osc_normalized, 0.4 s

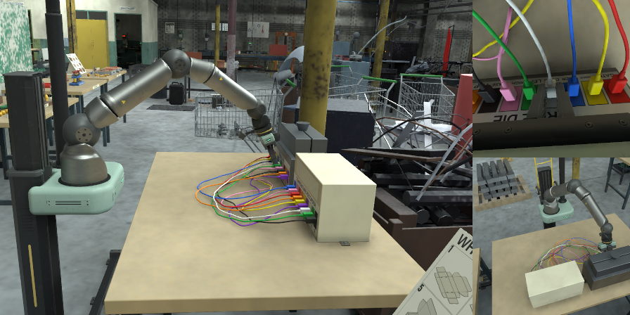R 720 224 67, 37 0 -93, 0 100 0, 14. Base. Camera 408 -1395 533, 9 96 -27, 100 -9 3

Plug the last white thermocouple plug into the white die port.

[-0.006, -0.004, -0.003, 0.005, 0.007, -0.002, 0.57, 0.000, 0.000, 0.000]
